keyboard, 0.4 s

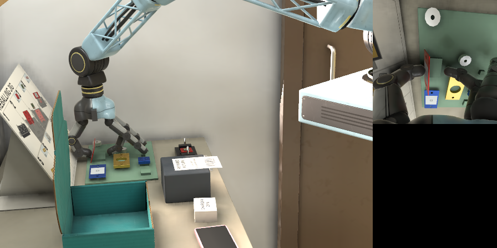R -264 626 1649, 3 100 0, 99 -3 13, 41, tips 0 -34 159, 30 124 157, 0 31 160, -30 124 157. Camera 642, -1 31 95, 100 3 0

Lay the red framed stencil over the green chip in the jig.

> r5 x4
